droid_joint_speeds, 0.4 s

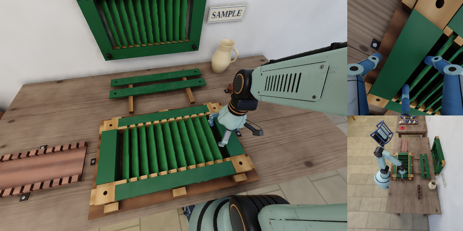R joints 11 -14 137 2 49 -103, 241 -46 43, -3 0 -100, -2 100 0, 97, tips 0 -63 147, 45 29 146, -44 28 146. Torso joints 194. Base. Head -11 56. Camera 46 196 517, 55 -11 -83, -19 -98 0

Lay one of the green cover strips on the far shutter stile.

[0.00, -0.01, -0.01, 0.00, 0.02, 0.00, 0.34, 0.000, 0.015, 0.000, -0.003, -0.001, 0.000, 0.000, 0.000, 0.000, 0.000, 0.000, 0.000, 0.000, 0.00, 0.00]
